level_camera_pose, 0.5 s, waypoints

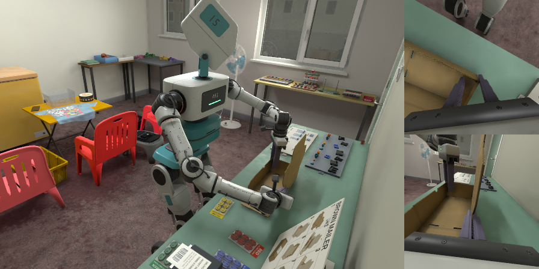R 408 692 886, 55 34 76, 81 0 -59, 2. L 416 690 1113, 1 100 1, 1 -1 100, 42. Base. Camera 1520, 2 44 90, 100 -5 0
R602673472555534576581500441002 L604672528501600501501499600042 B500500500

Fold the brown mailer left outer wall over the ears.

R602673473554534577582501442000 L606679528500600500558500582000
